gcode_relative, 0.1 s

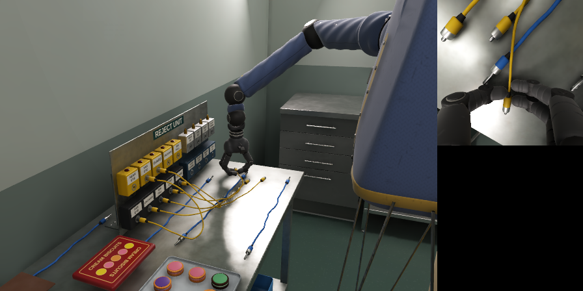R 673 -469 2, 1 -2 -100, 82 58 -1, 6, tips 0 -16 158, 15 11 160, -15 14 160. Base. Camera 150 938 689, 37 -86 -35, -92 -39 -2

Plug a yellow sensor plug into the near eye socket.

G91 G1 X0.0 Y0.0 Z0.0 A0.0 B0.0 C0.0 S5.7
